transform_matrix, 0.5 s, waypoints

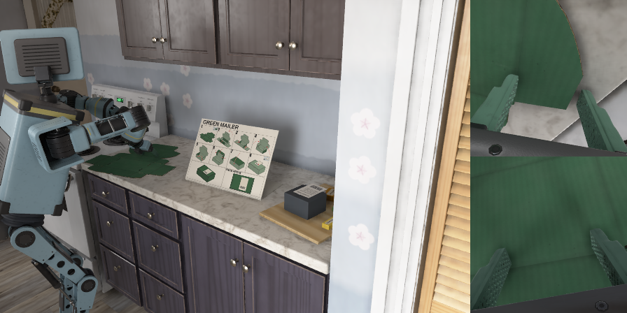R 576 106 18, 62 31 -72, 45 -89 0, 84. L 581 288 19, 27 3 -96, -45 89 -10, 63. Base. Camera -345 -1856 765, 57 74 -35, 78 -62 -3
right matrix: 0.643 0.452 0.618 0.576 0.326 -0.892 0.313 0.106 0.693 0.000 -0.721 0.018; gripper: 0.084
left matrix: -0.852 -0.445 0.275 0.581 -0.455 0.890 0.032 0.288 -0.259 -0.098 -0.961 0.019; gripper: 0.063
base: 0.000 0.000 0.000

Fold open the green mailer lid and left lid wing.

right matrix: 0.663 0.454 0.595 0.576 0.336 -0.891 0.305 0.106 0.669 -0.002 -0.744 0.002
left matrix: -0.855 -0.440 0.274 0.589 -0.449 0.893 0.033 0.277 -0.259 -0.095 -0.961 0.024
